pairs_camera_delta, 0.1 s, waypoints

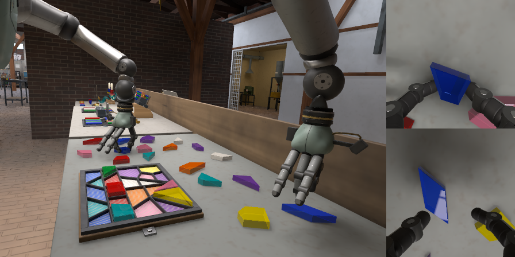R 250 134 547, -8 98 16, -69 6 -72, 52, tips 0 -36 145, 23 102 129, 0 34 147, -23 102 129. L -276 78 988, -7 99 15, 54 -9 84, 31, tips 0 26 145, 23 -99 132, 0 -23 146, -23 -99 132. Base. Camera 298, 5 -98 -19

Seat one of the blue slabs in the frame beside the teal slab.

R: position x=+0 y=+0 z=+0 rotation rx=+0.2 ry=-0.4 rz=-0.1 grip=+1 thumb thumb_x=+0 thumb_y=+0 thumb_z=+0 index index_x=+0 index_y=+0 index_z=+0 middle middle_x=+0 middle_y=+0 middle_z=+0 ring ring_x=+0 ring_y=+0 ring_z=+0 | L: position x=+0 y=-3 z=-1 rotation rx=+0.0 ry=+0.4 rz=+0.0 grip=-15 thumb thumb_x=+0 thumb_y=-5 thumb_z=-1 index index_x=+0 index_y=+8 index_z=+6 middle middle_x=+0 middle_y=+6 middle_z=-1 ring ring_x=+0 ring_y=+8 ring_z=+6 | base forward=+0 left=+0 turn_left=+0.0
